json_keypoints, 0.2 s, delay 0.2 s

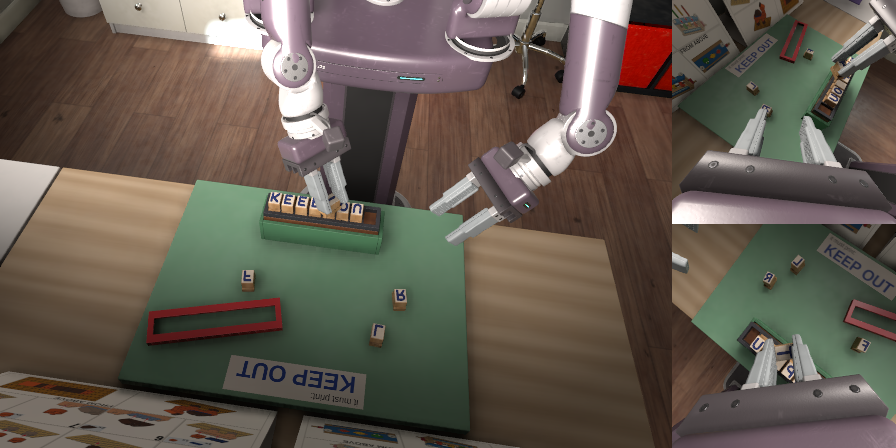R 412 -39 160, 31 35 -88, 74 -68 -1, 25. L 443 144 181, 31 -66 -69, -90 -43 0, 48. Base. Camera 899 -1 765, -59 -3 -81, -13 99 5
{"right": {"points": [374.8, -80.8, 266.0, 395.5, -23.9, 160.0, 428.3, -54.0, 159.6]}, "left": {"points": [406.0, 222.6, 263.7, 412.4, 129.2, 181.4, 473.4, 158.0, 181.1]}, "base": [0.0, 0.0, 0.000]}

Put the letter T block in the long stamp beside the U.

{"right": {"points": [377.6, -61.0, 267.3, 382.7, -1.8, 161.1, 419.3, -19.4, 160.7]}, "left": {"points": [405.9, 222.6, 263.7, 412.3, 129.1, 181.4, 473.3, 158.0, 181.1]}}
